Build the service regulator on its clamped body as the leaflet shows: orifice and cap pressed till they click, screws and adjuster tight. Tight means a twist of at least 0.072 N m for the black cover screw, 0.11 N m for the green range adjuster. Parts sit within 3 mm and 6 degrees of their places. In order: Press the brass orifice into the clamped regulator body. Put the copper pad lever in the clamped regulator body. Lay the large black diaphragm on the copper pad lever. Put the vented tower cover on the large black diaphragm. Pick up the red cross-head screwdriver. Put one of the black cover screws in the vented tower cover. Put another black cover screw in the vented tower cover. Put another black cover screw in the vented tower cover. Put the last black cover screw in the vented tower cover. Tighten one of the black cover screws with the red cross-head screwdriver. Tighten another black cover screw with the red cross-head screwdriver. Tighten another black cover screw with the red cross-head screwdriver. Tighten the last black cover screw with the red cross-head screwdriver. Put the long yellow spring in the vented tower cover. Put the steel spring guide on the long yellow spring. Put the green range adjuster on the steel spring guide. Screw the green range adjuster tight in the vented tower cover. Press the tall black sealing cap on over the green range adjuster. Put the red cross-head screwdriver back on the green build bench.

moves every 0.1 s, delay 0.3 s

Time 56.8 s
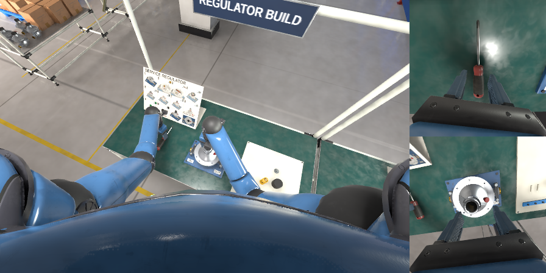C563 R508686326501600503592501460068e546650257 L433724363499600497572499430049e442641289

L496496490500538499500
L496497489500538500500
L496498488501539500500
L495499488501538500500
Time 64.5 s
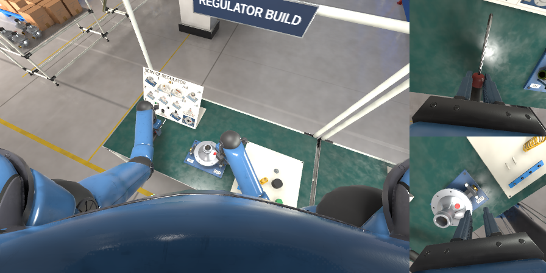C563 R528690308500600502550502413022e558650233 L425707362499600496591499459027e439642286

R531532470500529500500 L456487489499499499500
R529535473499528500500 L460496490499499499500
R525536477499525500500 L471502493
R520534482500521500500 L482506496
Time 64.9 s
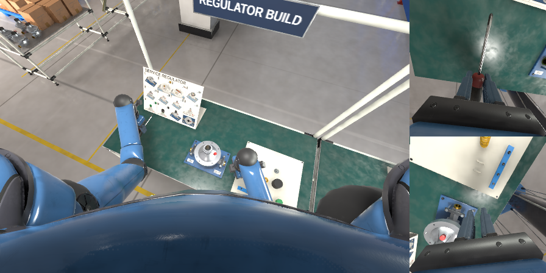C563 R543702293500600501506501400017e560646213 L407696357502600495592496461027e432641285

R514526488500515499500 L491504499
R509517493500509499500
R504509496500504500500
R501502498500501500500
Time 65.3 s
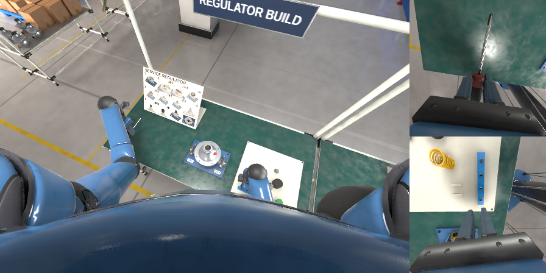C563 R554718284500600500468500405017e555643205 L395697354503600494592495462027e428640286

hold
hold
R500500500
hold
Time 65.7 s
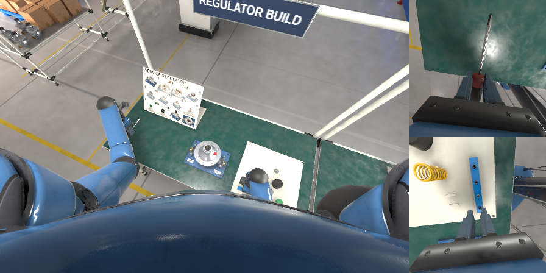C563 R555720283500600500464500407017e553643205 L395697354502600494592496462027e428640286

hold
R496509499
R492518499
R494522499
R498522499
